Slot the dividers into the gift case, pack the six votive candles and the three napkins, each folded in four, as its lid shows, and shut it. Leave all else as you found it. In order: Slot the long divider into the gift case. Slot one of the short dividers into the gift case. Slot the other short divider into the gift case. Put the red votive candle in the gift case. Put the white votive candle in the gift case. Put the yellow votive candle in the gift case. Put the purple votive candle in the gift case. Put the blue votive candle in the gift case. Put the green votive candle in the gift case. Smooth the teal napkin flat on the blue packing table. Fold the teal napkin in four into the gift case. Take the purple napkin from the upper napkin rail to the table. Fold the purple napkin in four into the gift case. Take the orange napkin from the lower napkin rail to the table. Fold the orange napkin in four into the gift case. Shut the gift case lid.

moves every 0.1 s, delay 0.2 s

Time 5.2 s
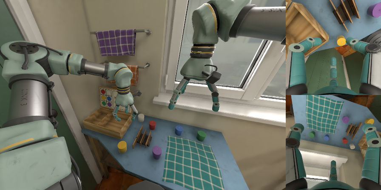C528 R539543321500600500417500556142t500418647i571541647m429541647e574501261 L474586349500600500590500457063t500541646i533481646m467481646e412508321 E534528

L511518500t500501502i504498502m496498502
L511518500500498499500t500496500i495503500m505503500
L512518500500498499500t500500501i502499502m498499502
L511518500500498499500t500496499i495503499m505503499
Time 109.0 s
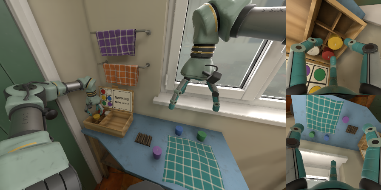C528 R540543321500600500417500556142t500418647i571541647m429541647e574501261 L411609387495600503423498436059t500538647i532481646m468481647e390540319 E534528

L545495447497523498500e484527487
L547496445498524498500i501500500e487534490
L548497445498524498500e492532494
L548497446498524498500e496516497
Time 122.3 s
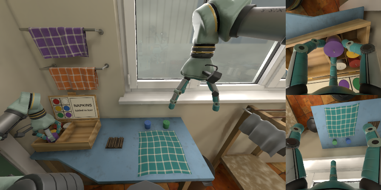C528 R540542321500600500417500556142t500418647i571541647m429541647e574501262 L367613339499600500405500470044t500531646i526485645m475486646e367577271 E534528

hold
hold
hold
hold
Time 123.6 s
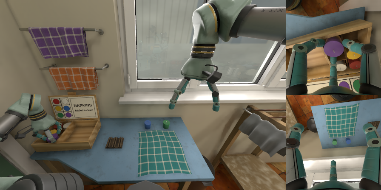C528 R540542321500600500417500556142t500418647i571541647m429541647e574501262 L367615338499600500405500470049t500534646i528484646m473485646e367577271 E534528

hold
hold
Li501499500
hold
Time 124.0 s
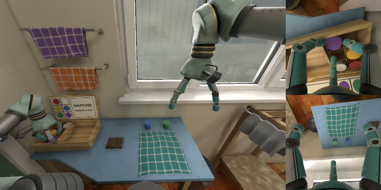C528 R540542321500600500417500556142t500418647i571541647m429541647e574501262 L367615339499600500405500470054t500536646i529484645m470483646e367577271 E534528

hold
L501497499i501498501
L501494499
L501490499i502498501
L502486499
L506483500
L513481502m499499500
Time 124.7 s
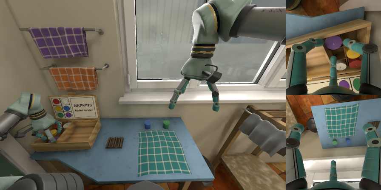C528 R540542321500600500417500556142t500418647i571541647m429541647e574501262 L367613339499600500405500470055t500536646i531482646m470483646e367576271 E534528

L525481505
L537483508
L550486511
L559489513t500501500i501500500e506496528
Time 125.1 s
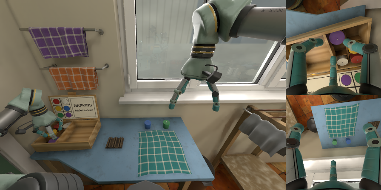C528 R540542321500600500417500556142t500418647i571541647m429541647e574501262 L372608340499600500405499470056t500536646i531482646m469482646e366573273 E534528

L565492513501502499500
L567494513501503499500
L568497513502505498500
L568498513502506498500i501499500m499499500
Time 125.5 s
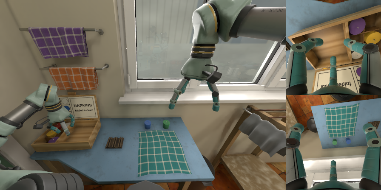C528 R540542321500600500417500556142t500418647i571541647m429541647e574501262 L392605344499600501404500471057t500537646i532482646m469482646e369572283 E534528

L568500513503507498500
L568500513503507498500
L568500512503507498500
L568500512503507498500t500501500
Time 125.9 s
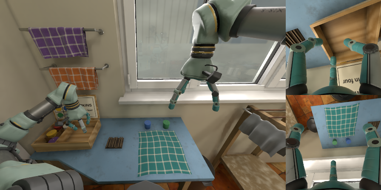C528 R540542321500600500417500556142t500418647i571541647m429541647e574501261 L413605349501600503403501477058t500537646i533481646m468481646e373572295 E534528

L568500512503507498500
L568500512503507498500
L567500513503507498500
L567500513503507498500i501500500m499500500e532433540
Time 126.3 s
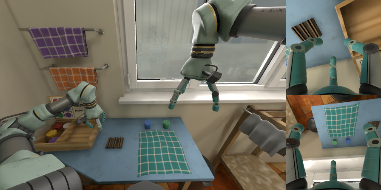C528 R539542321500600500417500556142t500418647i571541647m429541647e574501261 L434606353502600506401503485059t500538646i533481646m468481646e380565308 E534528

L568501513503506498500e539435540
L569501512502506497500
L570502512502507497500
L571502512502507497500t500501500i500499500
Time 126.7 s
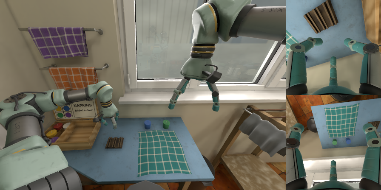C528 R539542321500600500417500556142t500418647i571541647m429541647e574500261 L454606358503600509400503492060t500538646i533481646m467481646e391544320 E534528

L571502513503508497500
L571502513503508497500
L568502513503507497500e564479529
L565503513502507497500e564479524
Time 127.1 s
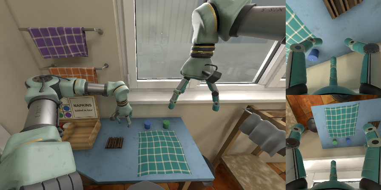C528 R539542321500600500417500556142t500418647i571541647m429541647e574500261 L476607362505599511400505500061t500539646i533480646m467481646e408533331 E534528

L558506514502506498500e561483520
L550509515e554491517
L540512515502503499500
L531515515
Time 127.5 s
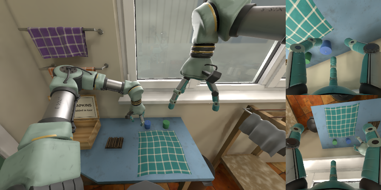C528 R539542321500600500417500556142t500418647i571541647m429541647e573500261 L494609367507599512400507506061t500539646i533480646m467481646e427527338 E534528

L523515514501501499500
L518514513
L513511510
L509508507
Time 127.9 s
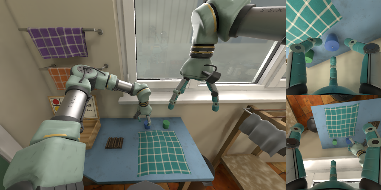C528 R539543321500600500417500556142t500418647i571541647m429541647e573500261 L503614372508599513401507508061t500539646i533480646m467481646e437529341 E534528

hold
L503501501
hold
hold
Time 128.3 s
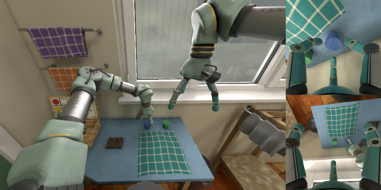C528 R539543321500600500417500556142t500418647i571541647m429541647e573500261 L505617374508599513401507508061t500539646i533480646m467481646e440530342 E534528

hold
L500500499
L500502499
L500505499
L501508500
L501509500
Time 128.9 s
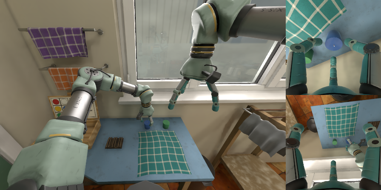C528 R539543321500600500417500556142t500418647i571541647m429541647e573500261 L505617374509599513401508508061t500539646i533480646m467481646e440531342 E534528

L501511500500500499500
L500511499
L500510499
L500508499
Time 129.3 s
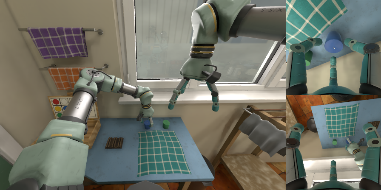C528 R539543321500600500417500556142t500418647i571541647m429541647e573500261 L505621374509599513401508508061t500539646i533480646m467481646e441533343 E534528

L500506499e506502501
hold
L500501498
hold
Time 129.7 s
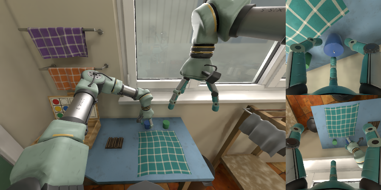C528 R539542321500600500417500556142t500418647i571541647m429541647e573500261 L505624374509599513401508508061t500539646i533480646m467481646e441533343 E534528

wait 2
Lt500498500i499501500m501501500
Lt500497500i496503500m504502500
Lt500498500i499501500m501500500
Lt500497500i496503499m504502500
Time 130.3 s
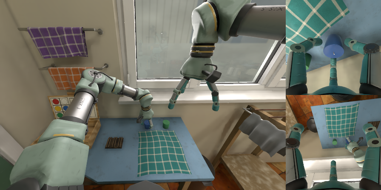C528 R539542321500600500417500556142t500418647i571541647m429541647e573500261 L505624374509599513401508508059t500538646i533481646m467482646e442533343 E534528

Li499501500m501501500
Lt500498500i496502500m503502500
Lt500498501i498501501m502501501
Lt500498500i498501500m503501500
Lt500493499i493504498m508504498
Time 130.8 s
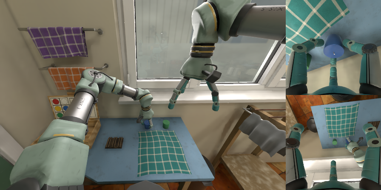C528 R539542321500600500417500556142t500418647i571541647m429541647e573500261 L505624374509599513401508508052t500534646i529483646m471483646e442533343 E534528

Lt500499500i499500500m501500500
hold
Lt500496499i495503499m505503499
Lt500491497i489507496m511507496
Lt500489496i486508494m514509494
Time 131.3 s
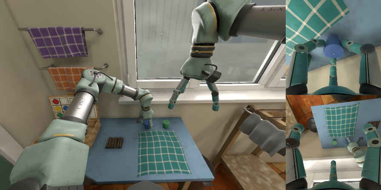C528 R539542321500600500417500556142t500418647i571541647m429541647e573500261 L505624374509599513401508508047t500532647i527484646m473484647e442533343 E534528

Li487508495m513508495
hold
hold
hold
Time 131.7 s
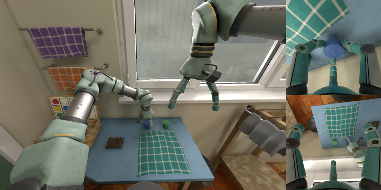C528 R539542321500600500417500556142t500418647i571541647m429541647e573500261 L505624374509599513401508508044t500531646i525485646m474485646e442533343 E534528

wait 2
L500496499
L500494498
L499490497
L498486495
L494480492
L490475489
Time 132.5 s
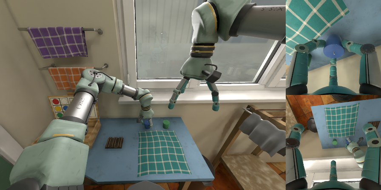C528 R539542321500600500417500556142t500418647i571541647m429541647e573500261 L505623374509599513401508508044t500531646i525485646m474485646e441532343 E534528

L484470484
L479466481
L472466479500501501500
L465468478500503501500
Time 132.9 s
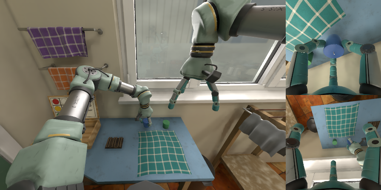C528 R539542321500600500417500556142t500418647i571541647m429541647e573500261 L503617372509599513401509508044t500531646i525485646m474485646e437528341 E534528

L457473480500505501500e452495482
L450479483500508500500e446502479
L442487487500511500500e441512477
L436492489499513500500
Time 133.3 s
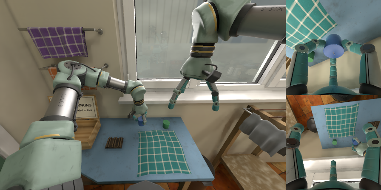C528 R539542321500600500417500556142t500418647i571541647m429541647e573500261 L491606365509599513401508511044t500531646i525485646m475485646e421524334 E534528

L433496490499514501500
L431497490499515501500
L431498491500515501500
L431498491500516501500e444560464
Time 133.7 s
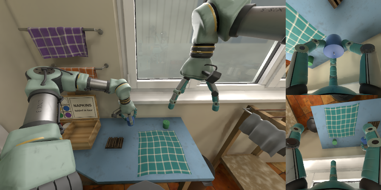C528 R539542321500600500417500556142t500418647i571541647m429541647e574500261 L472604362511599511403509524044t500531646i525485646m475485646e400530325 E534528

L433499492500516501500
L435499492499515501500e466596471
L436500492499515501500e476590471
L433500491499514501500e483572469
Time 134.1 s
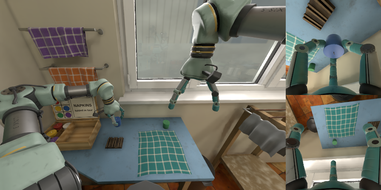C528 R539542321500600500417500556142t500418647i571541647m429541647e574500261 L450604360513599509409508540044t500531646i525486646m475485646e384553314 E534528

L429500490499514501500e484547467
L427498490499514501500e483526466
L427497490499515501500e482511466
L428497491500515502500e482500468
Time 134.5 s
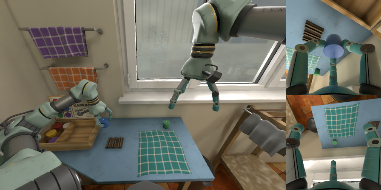C528 R539542321500600500417500556142t500418647i571541647m429541647e574500261 L430604358515599507416509554044t500531646i525485646m475485646e378573303 E534528

L428496492500516502500
L428497492500516502500
L429496492500516501500m512508495
L429496492500515501500
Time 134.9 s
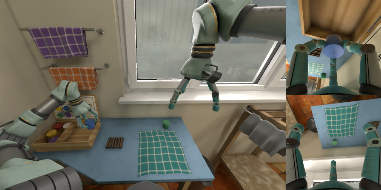C528 R540542321500600500417500556142t500418647i571541647m429541647e574501261 L411604356516599504425509565044t500531646i525485646m475485646e374574296 E534528

L431497492500514501500
L434499493500513501500
L441501494500511501500
L449503495500509501500
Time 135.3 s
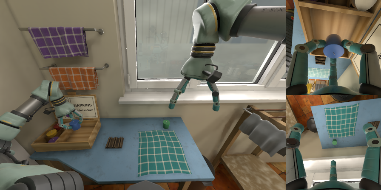C528 R540542321500600500417500556142t500418647i571541647m429541647e574500261 L387604354516599501438509578044t500531646i525486646m474485646e370570287 E534528

L459505496500506501500
L469506497
L478505498
L486503499
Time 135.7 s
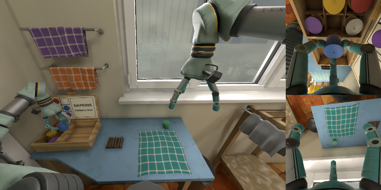C528 R540542321500600500417500556142t500418647i571541647m429541647e574501261 L373605353516599499445509583044t500531646i525486646m474485646e369567286 E534528

L492501499
hold
hold
hold
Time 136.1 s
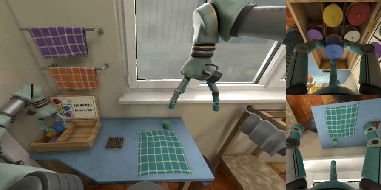C528 R540542321500600500417500556142t500418647i571541647m429541647e574501261 L366607353515599499446509584044t500531646i525486646m474485646e369566286 E534528

L500500498501500501500
L500501497e501507500
L500505497
L501508497501500500500
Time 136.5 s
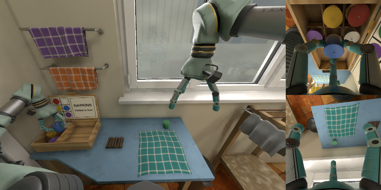C528 R540542321500600500417500556142t500418647i571541647m429541647e574501261 L366607353515599500446508584044t500531646i525486646m474485646e369567285 E534528

L501511498
L501512498
L501511498
L500510498
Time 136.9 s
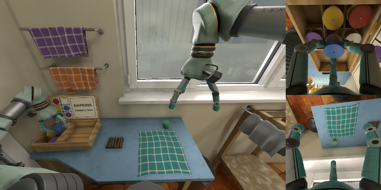C528 R540542321500600500417500556142t500418647i571541647m429541647e574500261 L366611352515599500446508584044t500531646i525486646m474485646e369570285 E534528

L500508499
L500506499
L500504499
L500502498
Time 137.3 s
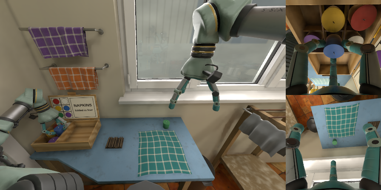C528 R540542321500600500417500556142t500418647i571541647m429541647e574500261 L366614352515599500446508584044t500531646i525486646m474485646e369571284 E534528

L500501498
hold
hold
hold
Lt500492498i491507497m509507497
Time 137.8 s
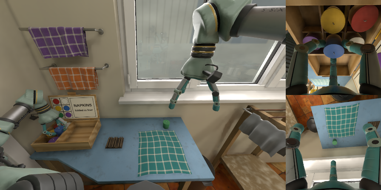C528 R540542321500600500417500556142t500418647i571541647m429541647e574501261 L366615352515599500446508584044t500531646i525486646m474486646e369572284 E534528

Lt500493498i493506497m507505498
Lt500496499i496503499m504503499
Lt500499500i499500500m501500500
Lt500501500i501499500m499499500
Lt500502499i502498499m498499500
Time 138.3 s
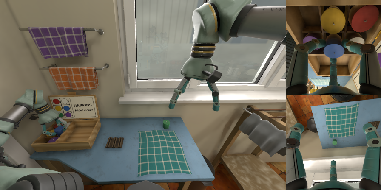C528 R540542321500600500417500556142t500418647i571541647m429541647e574501262 L366615352515599500446508584045t500532646i526486646m474486646e369572284 E534528

Lt500502499m497499500
Li501499500
Li501499500m496498501
hold
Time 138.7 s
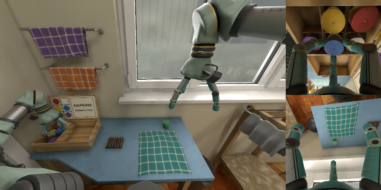C528 R540542321500600500417500556142t500418647i571541647m429541647e574501261 L366615352515599500446508584049t500535646i528484646m473485645e369572284 E534528

Lm497498501
hold
Lm497498500
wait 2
Lt500501501i502499501m500499501
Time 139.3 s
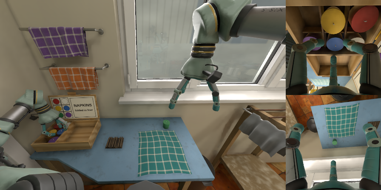C528 R540542321500600500417500556142t500418647i571541647m429541647e574501261 L366615352515599500446508584053t500535646i529483646m469483646e369572284 E534528

R500495498e498497502 L501495499e501497502
R500489498e498491502 L500488499e501490502
R500480498e497482502 L500479499i501499500e501482502
R500471498e495475501 L500470498i501499500e500474502
R501467498e494471501 L501466498e500470502
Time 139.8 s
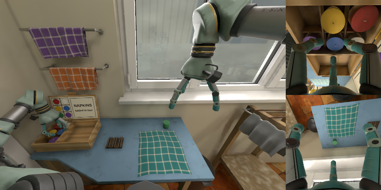C528 R540542321500600500417500556142t500418647i571541647m429541647e574500261 L366615352515599500446508584056t500536647i530483647m469482647e369572284 E534528

R501466498e494470501 L501465498e500469502
R500468498e496471502 L501468499e501470502
R500469498e497471502 L500469499e501470502
R500470498e497472503 L500469499e501470502
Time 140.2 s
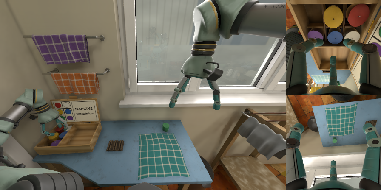C528 R540541321500600500417500556142t500418647i571541647m429541647e573500261 L366614352515599500446508584056t500536647i531482647m469482647e369572284 E534528

R500471498e497473502 L500470499e501471502
R501472498e497474502 L500470498e501472502
R501472498e497474502 L500472498e501473502
R500476498e500476503 L500476498e501476501
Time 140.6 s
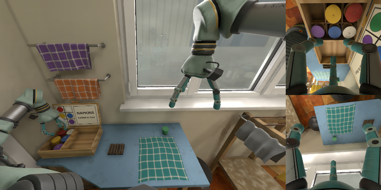C528 R540541321500600500417500556142t500418647i571541647m429541647e573499261 L366614352515599500446508584056t500536647i531482647m469482647e369570284 E534528

R500483498e501482504 L500483498e501482501
hold
hold
hold
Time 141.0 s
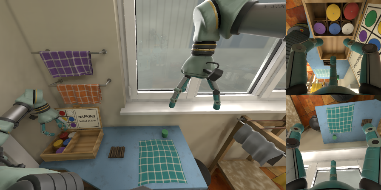C528 R540541321500600500417500556142t500418647i571541647m429541647e574500261 L366615352515599500446508584056t500536647i531482647m469482647e369572284 E534528

hold
L505499498
L511502497
L522507495
